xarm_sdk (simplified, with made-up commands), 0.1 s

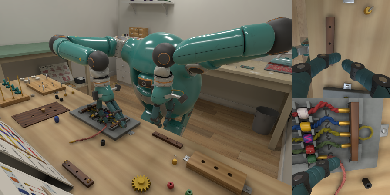R 439 32 42, 0 13 -99, 1 99 13, 86, tips 0 -10 144, 12 82 143, -12 104 128. L 381 243 93, -7 0 -100, 100 0 -7, 48, tips 0 9 145, 12 -9 146, -12 -103 128. Base. Camera 851 517 434, -73 -54 -42, -60 80 4
right.set_servo_cartesian([439.0, 31.6, 42.1, 172.4, -0.1, 179.7])
right.set_gripper_position(581)
right.move_thumb(0.0, -10.4, 144.3)
right.move_index(11.5, 82.1, 142.8)
right.move_middle(-11.5, 103.6, 128.2)
left.set_servo_cartesian([381.2, 243.2, 93.3, -176.1, 0.2, 89.9])
left.set_gripper_position(324)
left.move_thumb(0.0, 9.2, 145.2)
left.move_index(11.5, -8.5, 146.3)
left.move_middle(-11.5, -103.4, 128.0)
base.move(0.0, 0.0, 0.0)

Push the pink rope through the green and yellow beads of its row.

right.set_servo_cartesian([438.5, 29.1, 34.6, 172.3, -0.1, 179.7])
right.move_thumb(0.0, -10.1, 144.2)
right.move_index(11.5, 81.8, 143.0)
right.move_middle(-11.5, 103.6, 128.3)
left.set_servo_cartesian([381.4, 242.9, 93.2, -176.1, 0.2, 89.8])
left.set_gripper_position(326)
left.move_thumb(0.0, 9.1, 145.2)
left.move_index(11.5, -8.4, 146.3)
left.move_middle(-11.5, -103.5, 127.9)
